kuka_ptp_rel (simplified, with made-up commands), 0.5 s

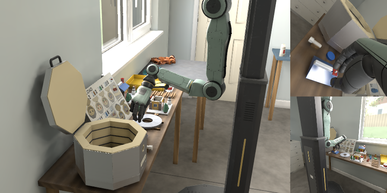R joints 10 -9 112 43 -95 -88, 423 83 111, 16 7 -99, 14 99 9, 23, tips 19 35 149, 31 77 150, 8 77 150, -13 49 79. Torso joints 722. Base. Camera -12 1526 846, 25 -89 -38, -96 -27 1

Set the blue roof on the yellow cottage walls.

PTP_REL {A1 -6.69, A2 3.35, A3 -8.90, A4 0.96, A5 0.17, A6 -9.77}
GRIP(23.1)
